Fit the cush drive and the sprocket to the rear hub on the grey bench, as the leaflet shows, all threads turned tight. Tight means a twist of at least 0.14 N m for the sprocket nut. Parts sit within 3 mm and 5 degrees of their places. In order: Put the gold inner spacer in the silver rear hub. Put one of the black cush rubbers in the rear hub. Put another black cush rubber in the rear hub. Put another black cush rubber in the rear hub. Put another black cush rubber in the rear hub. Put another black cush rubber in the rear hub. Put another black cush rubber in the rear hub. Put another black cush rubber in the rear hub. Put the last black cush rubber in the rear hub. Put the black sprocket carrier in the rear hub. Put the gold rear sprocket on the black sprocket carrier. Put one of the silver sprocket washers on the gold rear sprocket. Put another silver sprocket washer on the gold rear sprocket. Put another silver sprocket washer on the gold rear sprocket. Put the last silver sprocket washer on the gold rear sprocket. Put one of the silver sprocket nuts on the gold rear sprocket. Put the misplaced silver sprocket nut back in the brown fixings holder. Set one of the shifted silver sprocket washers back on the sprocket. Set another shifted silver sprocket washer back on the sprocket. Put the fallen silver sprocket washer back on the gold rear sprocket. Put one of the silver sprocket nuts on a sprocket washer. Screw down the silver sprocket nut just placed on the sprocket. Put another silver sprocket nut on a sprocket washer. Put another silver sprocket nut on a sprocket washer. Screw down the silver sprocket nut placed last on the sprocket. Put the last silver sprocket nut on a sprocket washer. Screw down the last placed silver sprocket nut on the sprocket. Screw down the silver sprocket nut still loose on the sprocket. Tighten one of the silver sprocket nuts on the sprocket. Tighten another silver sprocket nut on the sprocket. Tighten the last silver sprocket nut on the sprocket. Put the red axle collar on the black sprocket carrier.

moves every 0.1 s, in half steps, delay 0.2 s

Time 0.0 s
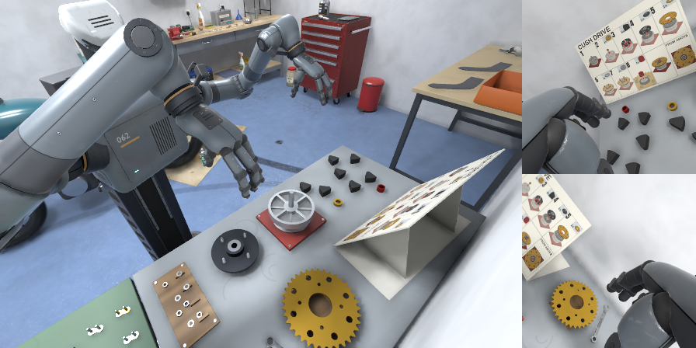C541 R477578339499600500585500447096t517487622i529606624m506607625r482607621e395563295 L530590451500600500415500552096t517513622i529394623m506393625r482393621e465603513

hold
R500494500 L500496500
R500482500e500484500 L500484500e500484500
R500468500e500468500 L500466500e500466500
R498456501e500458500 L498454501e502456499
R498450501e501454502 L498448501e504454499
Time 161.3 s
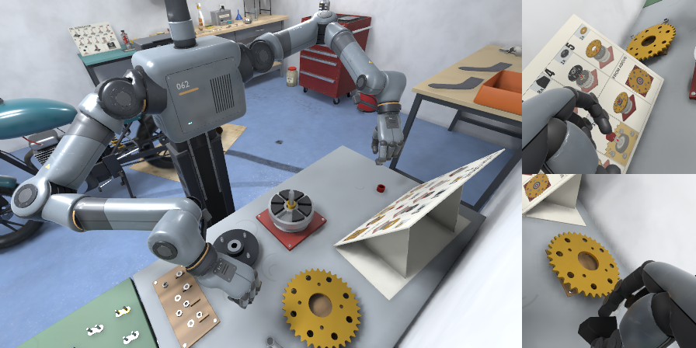C541 R480641311503600499594497466012t516525624i525564625m506544566r487542559e368597341 L581622402500600500501500600021t517480608i526428609m506456575r487460566e547550504

R541464593500516500500
R541466591502516499500
R541466591502516499500
R541466591500516500500
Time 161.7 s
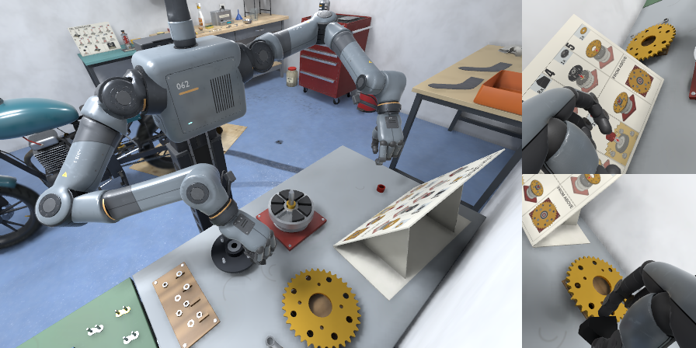C541 R488633331503600498589497454012t516526623i525564625m506545566r487542558e377605342 L581622402500600500501500600021t517480608i526428609m506456575r487460566e547550504

R541466593500518500500
R541468593500518500500
R541482591500516500500
R537506583501514502500
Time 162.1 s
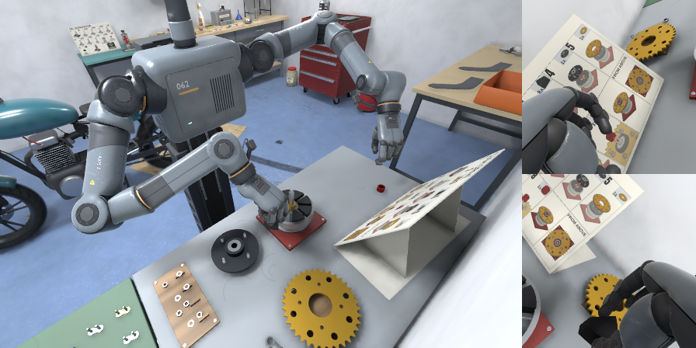C541 R497626351503600498582496443012t516526623i525564625m506545566r487542558e394612343 L581622402500600500501500600021t517480608i526428609m506456575r487460566e547550504

R522546552501510502500
R508576523t502507499
R499574504e473510507
R498554499e477504500
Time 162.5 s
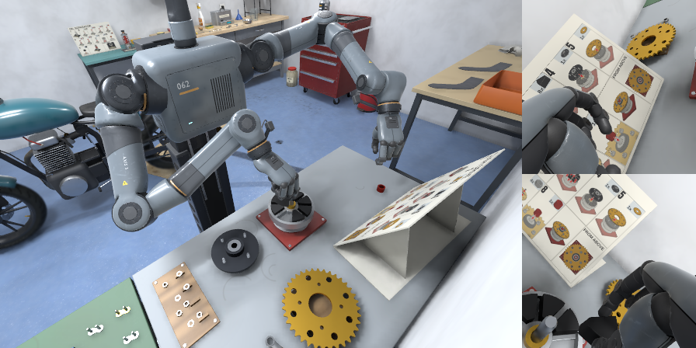C541 R505627368502600498575497434012t516526623i525564625m506545565r487542558e410616348 L581622403500600500501500600021t517480608i526428609m506456575r487460566e547550504

R499530498
hold
hold
hold
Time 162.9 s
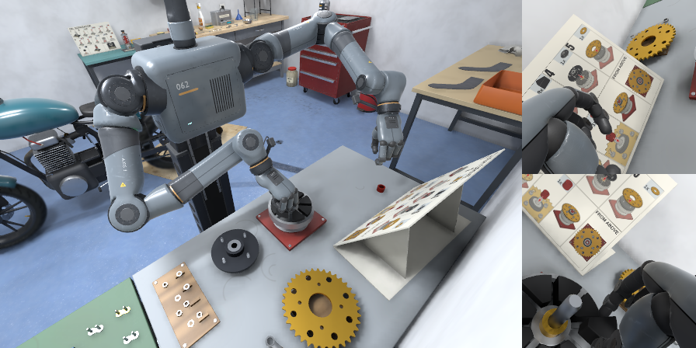C541 R505640368502600498575497434013t516525624i525564625m506545565r487542558e406618350 L581622402500600500501500600021t517480608i526428609m506456575r487460566e547550504

R500506500499502498500
R501514502
R501516504
R501514502
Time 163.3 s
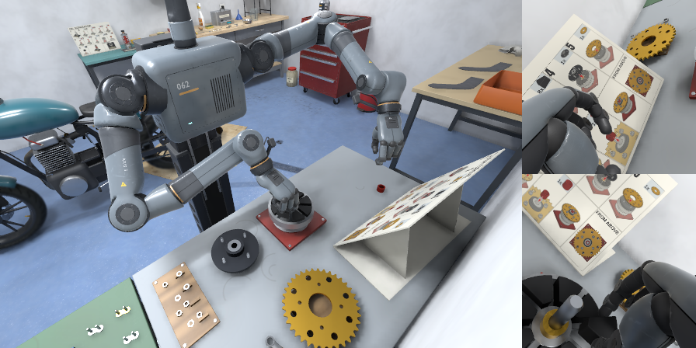C541 R505640369503600498575496434013t516525624i525564625m506545565r487542558e405618350 L581622402500600500501500600021t517480608i526428609m506456575r487460566e547550504

R500514500
R500512500
hold
hold
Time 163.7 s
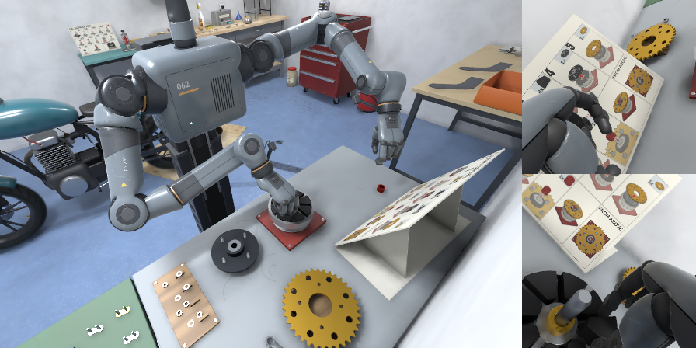C541 R505643369503600498575496434013t516525624i525564625m506545565r487542558e405619351 L581622402500600500501500600021t517480608i526428609m506456575r487460566e547550504

R500502500
hold
Rt502506499i499494498
Rt501502500i500498500
Rt500499500i500501500
Rt500498500i500501500
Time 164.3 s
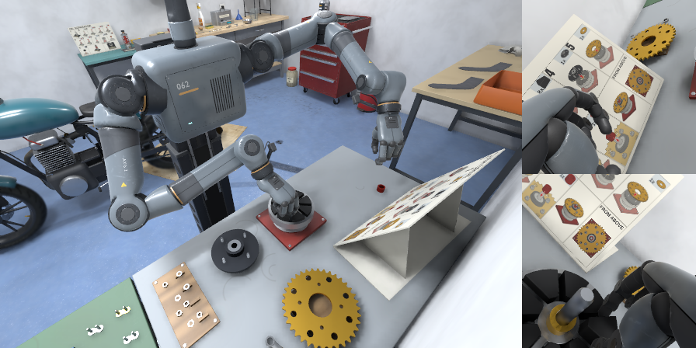C541 R505644369503600498575496434013t516526624i525565625m506545565r487542558e404619351 L581622402500600500501500600021t517480608i526428609m506456575r487460566e547550504

Rt500497500i500501500
Rt500497500i500502500
Rt500494500i500506499m500500501r500500501
Rt501493500m500499505r500499504
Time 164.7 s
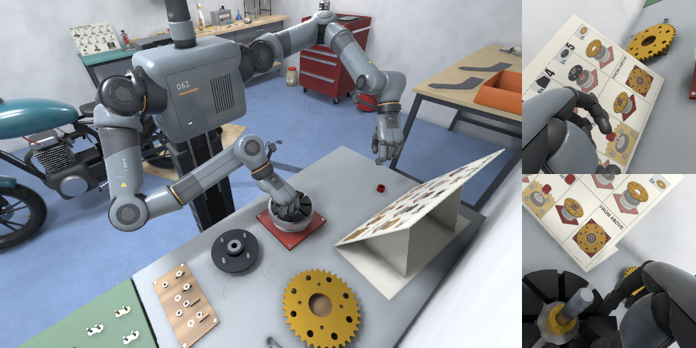C541 R505644369503600498575496434015t516525623i525567626m506545565r487542558e404619351 L581622402500600500501500600021t517480608i526428609m506456575r487460566e547550504

Ri500503499m500500506r500499505
Rt501494500m500500506r500499505
Ri500499500m500500505r500499504
Rr500499503
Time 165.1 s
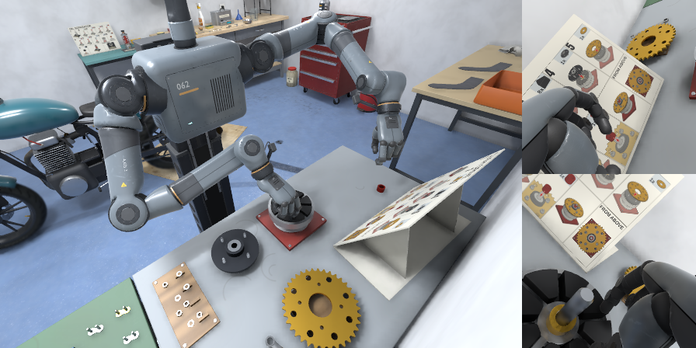C541 R505644369503600498575496434021t517520623i526572625m506544571r487541563e404619351 L581622402500600500501500600021t517480608i526428609m506456575r487460566e547550504

Rt500497501
Rm500500501r500500501
Rr500500501
R500498500
R500482500
R500460500
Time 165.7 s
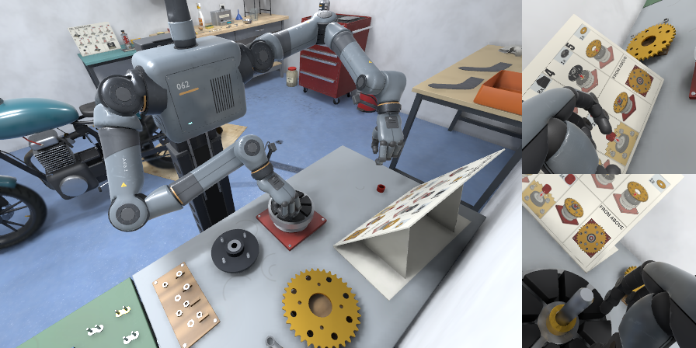C541 R505644369503600498575496434022t517519624i526571625m506544575r487540566e405619351 L581622402500600500501500600021t517480608i526428609m506456575r487460566e547550504

R500440500t500503500
R500432500t500504499
R500442500e527486491
R500454500t500503500
